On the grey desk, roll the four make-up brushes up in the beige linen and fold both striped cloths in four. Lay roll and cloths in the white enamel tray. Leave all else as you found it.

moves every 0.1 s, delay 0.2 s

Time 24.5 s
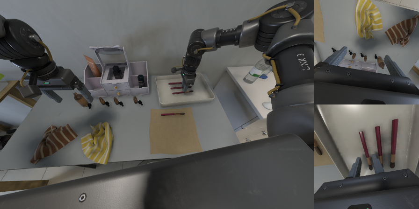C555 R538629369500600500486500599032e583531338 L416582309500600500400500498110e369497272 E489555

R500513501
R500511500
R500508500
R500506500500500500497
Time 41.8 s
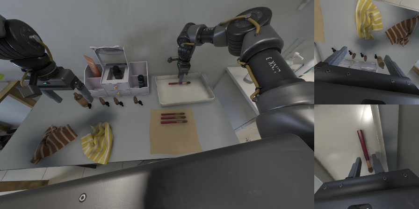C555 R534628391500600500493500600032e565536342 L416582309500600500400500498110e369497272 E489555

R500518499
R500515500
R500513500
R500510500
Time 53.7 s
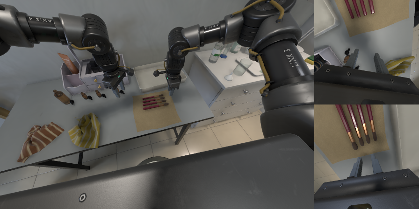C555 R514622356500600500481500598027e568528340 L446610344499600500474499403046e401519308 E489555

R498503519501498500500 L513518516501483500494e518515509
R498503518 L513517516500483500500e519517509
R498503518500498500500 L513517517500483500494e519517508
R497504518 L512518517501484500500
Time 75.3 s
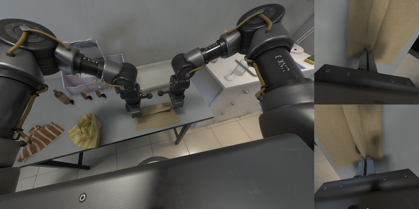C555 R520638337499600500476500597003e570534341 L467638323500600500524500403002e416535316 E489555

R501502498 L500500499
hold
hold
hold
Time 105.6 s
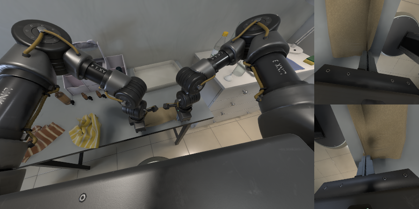C555 R526639319499600504476496597001e573540342 L473638305499600503524503403002e424536317 E489555

R500500500500500500510 L500502500500500500510
R500501500500500500509 L500502500500500500508
hold
R500500499 L501500499
R500500496e499497501 L501500496
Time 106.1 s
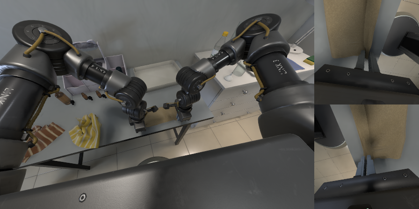C555 R526639319499600504476496597011e573539341 L473639305499600503524503403012e425537317 E489555

R501500492e497497501 L502500493
R502500490 L502500491
R502499491500500500510 L502498491500500500505
R500491496499500500500 L498491494
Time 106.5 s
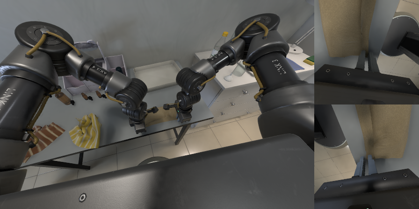C555 R526639318499600504476496597010e572539341 L474639304499600503524503403010e425537317 E489555

R497482501498500500520 L493484497500500500510
R493475505497500499500 L487477498
R490475508498500499513 L483473497
R486480511 L480473499
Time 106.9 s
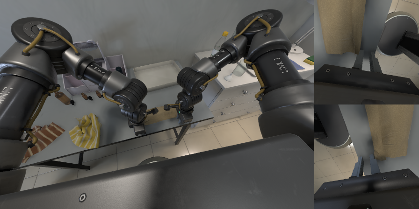C555 R526636316499600503476497597027e572536341 L473636301499600503524503403020e425534316 E489555

R483487513499500500509 L477476501499500500500
R480492514 L474478504498500500500e467478488
R475493517500500500509 L470479508e461479486
R470494519 L465480511499500500500e456482483
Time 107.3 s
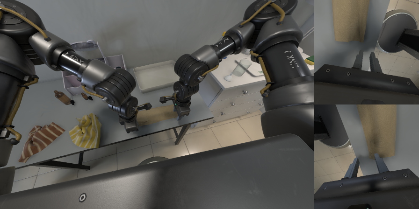C555 R521628320500600500476500597049e570529340 L465626301500600503524503403020e416525314 E489555

R467495520500500500510 L461481512499500500504e453485480
R462497523 L456482515498500500500e450487476
R462498523 L457484515e454490475
R475499515 L471489511499500500500e470494483
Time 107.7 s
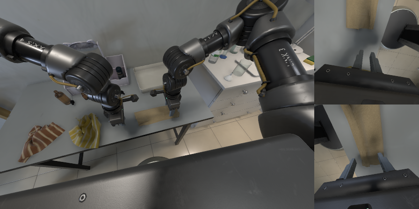C555 R510625327500600500476500597068e562527340 L452617305500600501524501403023e399517306 E489555

R490499505
L500499501
hold
hold
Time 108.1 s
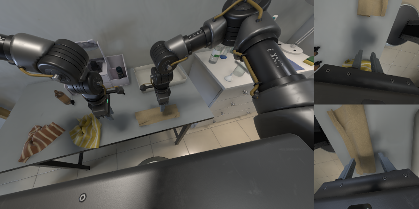C555 R500625333500600500476500597068e554527340 L440613309501600500524499403024e387515299 E489555

hold
R500500500
hold
hold
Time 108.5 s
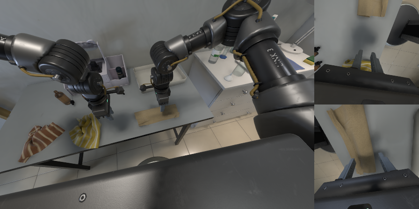C555 R499625333500600500476500597068e553527340 L440613309500600500524500403024e386515299 E489555

hold
R494510500
R489520499500500500494
R489525499
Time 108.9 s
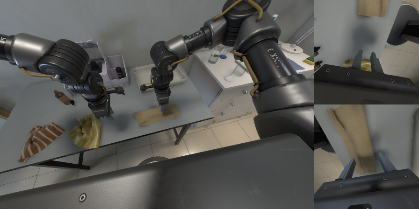C555 R499625334500600500476500597068e553527340 L440613309500600500524500403024e386515299 E489555

R492521500
R496517500e493509501
R499513499e494507500
R500511500
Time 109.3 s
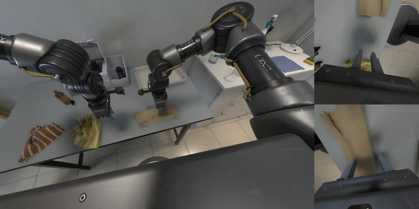C555 R496633333500600500476500597062e549534341 L440613309500600500524500403024e386515299 E489555

R500510500
R500508500
R500506500
R500503500
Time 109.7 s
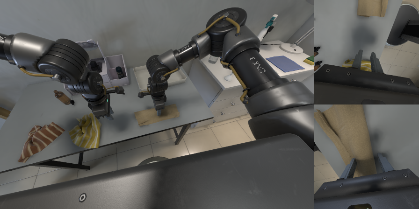C555 R495638333500600500476500597062e547537342 L440612309500600500524500403024e386515299 E489555

hold
hold
hold
R500500500500500500496
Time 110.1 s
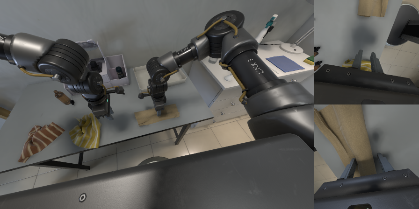C555 R495639333500600500476500597062e547538342 L440612309500600500524500403024e386515299 E489555

hold
hold
hold
R500500500501500500496
hold
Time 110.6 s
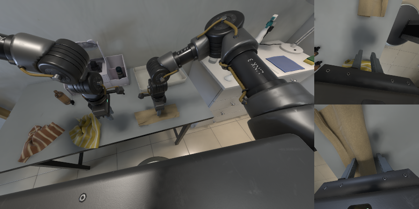C555 R495639333500600500476500597058e547538342 L440612309500600500524500403024e386515299 E489555

R500500500500500500500
hold
R500500500500500500496
hold
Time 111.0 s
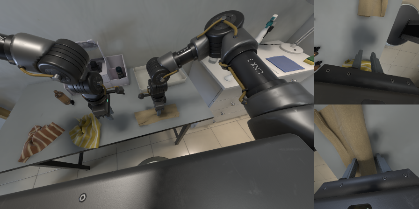C555 R495639333500600500476500597054e547538342 L440612309500600500524500403024e386515299 E489555

R500500500500500500497
hold
R501500500500500500496
hold
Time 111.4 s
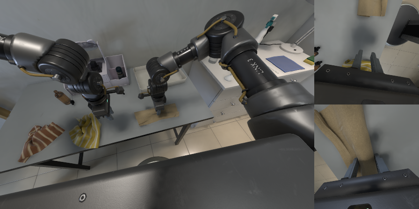C555 R495639333500600500476500597047e547538342 L440612309500600500524500403024e386515299 E489555

R500500500500500500497
hold
R500500500500500500496
hold
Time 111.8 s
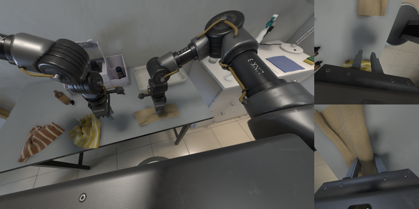C555 R495639333500600500476500597041e547538342 L440612309500600500524500403024e386515299 E489555

hold
hold
R500500500500500500496
hold
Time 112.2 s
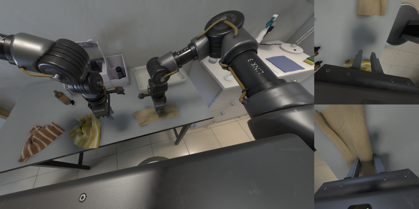C555 R495639333500600500476500597037e547538342 L440612309500600500524500403024e386515299 E489555

R500500500500500500497
hold
R500500499500500500497
hold
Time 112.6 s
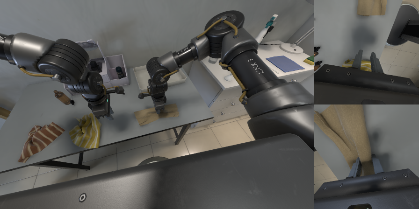C555 R495639333500600500476500597031e547538342 L440612309500600500524500403024e386515299 E489555

hold
R500500500
R500500500500500500496
hold
